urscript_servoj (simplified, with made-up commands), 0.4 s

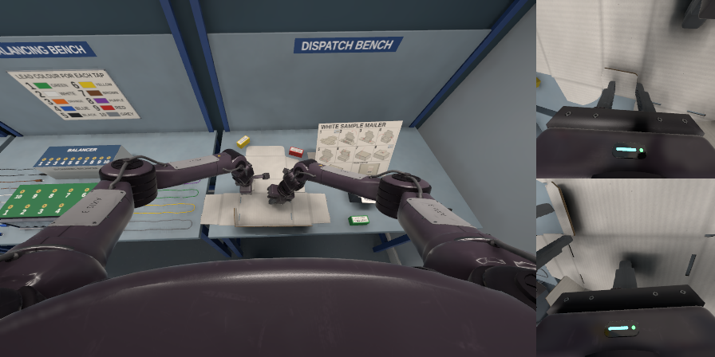R joints 52 22 -90 62 -45 -3 120, 476 -30 15, 0 42 -91, 0 -91 -42, 0. L joints 62 16 -102 63 -47 -25 40, 549 77 40, 28 0 -96, -96 2 -28, 36. Torso joints 945. Base. Camera 123 -4 791, 53 -2 -85, -3 -100 0
right: servoj([0.8994, 0.3806, -1.5742, 1.0781, -0.7858, -0.0451, 2.0983])
right: rq_move(255)
left: servoj([1.0888, 0.2835, -1.7838, 1.0916, -0.8265, -0.4433, 0.6973])
left: rq_move(171)
set_torso([0.945])
set_base([0.000, 0.000, 0.0000])

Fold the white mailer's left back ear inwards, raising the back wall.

right: servoj([0.8904, 0.3608, -1.5839, 1.0391, -0.7759, -0.0388, 2.0863])
left: servoj([1.1890, 0.3547, -1.7306, 1.1567, -1.0056, -0.3468, 0.7274])
left: rq_move(28)
